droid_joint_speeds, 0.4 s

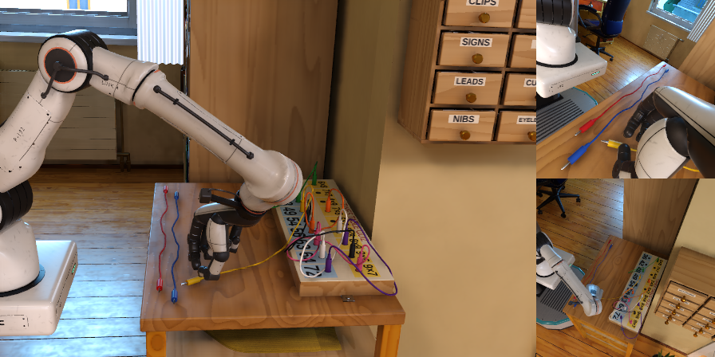R joints 20 27 93 -19 116 -167, 473 -99 799, -24 -9 -97, -33 94 0, 3, tips 24 49 154, 25 85 157, 9 62 105, -14 57 94, -30 56 85. Torso joints 332. Base. Camera 454 -1249 1438, 12 93 -35, 99 -11 5

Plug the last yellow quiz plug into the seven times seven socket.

[0.05, -0.02, 0.12, 0.15, -0.21, 0.02, 0.98, 0.000, 0.000, 0.000, 0.000, 0.000, 0.000, 0.000, 0.000, 0.000, 0.000, 0.000, 0.000, 0.000, 0.000, 0.000, 0.000, 0.000, 0.000, 0.000]
